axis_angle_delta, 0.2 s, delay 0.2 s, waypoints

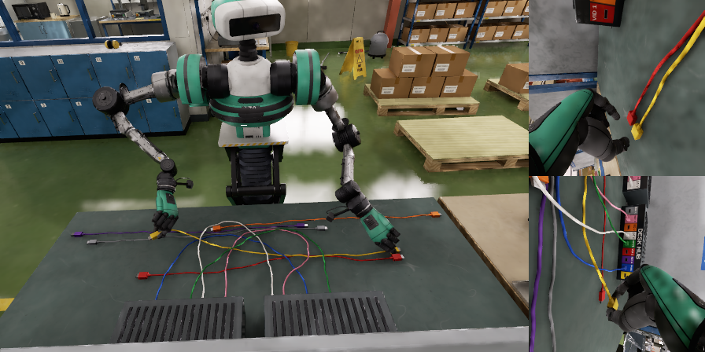R 400 -325 86, 45 -54 -71, 77 64 0, 7, tips 15 32 124, 16 63 126, 7 45 63, -10 44 55, -22 42 51. L 458 439 48, -4 71 -70, -100 -5 0, 19, tips 15 -23 124, 16 -71 125, 6 -43 74, -10 -40 66, -22 -39 60. Base. Camera 1079 38 795, -81 0 -59, 2 100 -3

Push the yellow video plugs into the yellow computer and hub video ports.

right position: 0.0 0.0 0.0; gripper: 0.0; thumb: 0.1 1.4 -0.4; index: 0.2 -1.4 -0.4; middle: 0.0 -0.1 0.1; ring: 0.0 -0.1 0.0; little: 0.0 0.0 0.0
left position: 0.0 0.0 0.0; rotation: 0.16 0.08 0.98 0.4; gripper: 2.1; thumb: 0.0 0.1 0.0; index: 0.0 -0.1 0.0; middle: 0.0 0.0 -0.1; ring: 0.0 0.0 -0.1; little: 0.0 0.0 -0.1
base: 0.0 0.0 0.0
